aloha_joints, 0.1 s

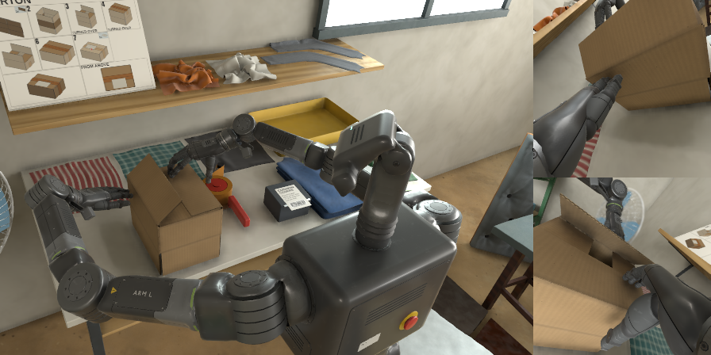R joints 81 6 -72 40 117 -55 -61, 633 73 984, 8 35 -93, 20 91 36, 96, tips 15 -12 123, 21 106 124, 4 108 125, -12 107 122, -28 104 102. L joints 66 44 -47 52 102 -75 -64, 600 340 934, 7 -14 -99, -49 86 -15, 29, tips 55 -104 74, 28 -143 97, 4 -153 102, -18 -145 98, -40 -123 85. Torso joints 303. Base. Camera -358 508 1805, 65 -47 -60, -52 -85 10
[1.149, 0.776, -0.824, 0.916, 1.776, -1.308, -1.121, 0.30, 0.055, -0.104, 0.074, 0.028, -0.143, 0.097, 0.004, -0.153, 0.102, -0.018, -0.145, 0.098, -0.040, -0.123, 0.085, 1.408, 0.107, -1.249, 0.704, 2.045, -0.961, -1.060, 1.00, 0.015, -0.012, 0.123, 0.021, 0.106, 0.124, 0.004, 0.108, 0.125, -0.012, 0.107, 0.122, -0.028, 0.104, 0.102, 0.303, 0.000, 0.000, 0.000]

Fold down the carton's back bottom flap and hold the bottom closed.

[1.108, 0.886, -0.810, 1.103, 1.812, -1.232, -0.991, 0.31, 0.056, -0.104, 0.074, 0.028, -0.144, 0.096, 0.004, -0.153, 0.101, -0.017, -0.144, 0.098, -0.040, -0.123, 0.085, 1.409, 0.100, -1.255, 0.691, 2.041, -0.968, -1.060, 1.00, 0.015, -0.012, 0.123, 0.021, 0.106, 0.124, 0.004, 0.104, 0.126, -0.012, 0.107, 0.121, -0.029, 0.105, 0.102, 0.304, 0.000, 0.000, 0.000]
